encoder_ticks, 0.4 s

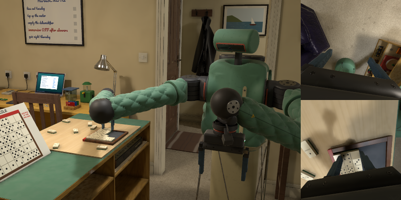R joints 85 29 100 128 99 87 20, 85 -760 44, 0 0 -100, -4 100 0, 53. L joints 78 21 -58 84 74 -116 56, 873 54 242, 0 0 -100, 0 -100 0, 110. Torso joints 563. Base. Camera 1747 164 652, -91 -35 -22, -36 93 1
3013,2377,3190,3509,3172,3037,2275,53,2935,2292,1393,3005,2891,732,2681,110,563,0,0,2048

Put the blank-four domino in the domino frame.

3015,2379,3192,3507,3172,3038,2275,68,2935,2292,1393,3005,2891,732,2681,110,563,0,0,2048
